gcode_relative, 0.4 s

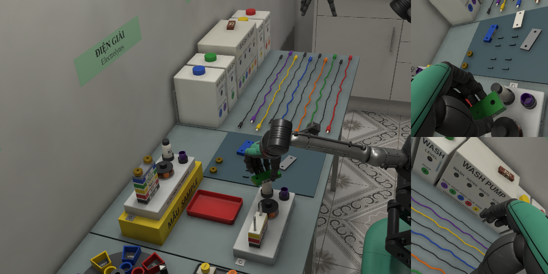R 518 -297 339, 0 0 -100, 100 0 0, 96, tips 15 -12 123, 21 106 124, 4 106 125, -13 107 122, -28 104 102. L 522 488 162, -4 -5 -100, -66 75 -1, 25, tips 16 -27 124, 21 -66 125, 4 -66 125, -12 -65 122, -28 -64 109. Base. Camera 292 1412 929, 34 -76 -56, -93 -35 -8

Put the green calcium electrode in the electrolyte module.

T2 G91 G1 X-0.2 Y77.9 Z8.0 A-0.2 B0.1 C28.8 S9.8
